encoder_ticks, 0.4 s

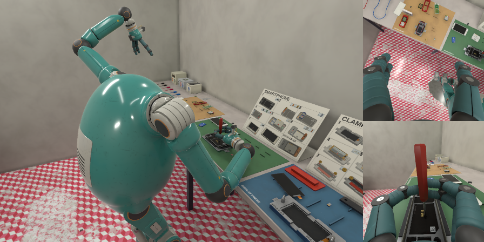R joints 28 19 -13 86 110 -58 8, 484 -9 93, 22 98 3, 98 -22 -2, 9, tips 0 -15 129, 12 12 130, -12 12 130. L joints 79 130 -35 102 -61 96 -72, 311 500 477, 42 5 -91, 14 -99 1, 126, tips 0 75 145, 12 -74 147, -12 -74 147. Torso joints 471. Base. Camera -296 -726 626, 53 74 -42, 81 -59 -2
2366,2264,1897,3024,3301,1386,2135,9,0,-15,129,12,12,130,-12,12,130,2951,3527,1650,3210,1356,3139,1225,126,0,75,145,12,-74,147,-12,-74,147,471,0,0,2048

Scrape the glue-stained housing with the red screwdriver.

2379,2243,1881,3016,3283,1405,2139,0,0,3,116,12,0,123,-12,-1,122,2951,3527,1651,3210,1356,3139,1225,126,0,75,145,12,-74,147,-12,-74,147,471,0,0,2048
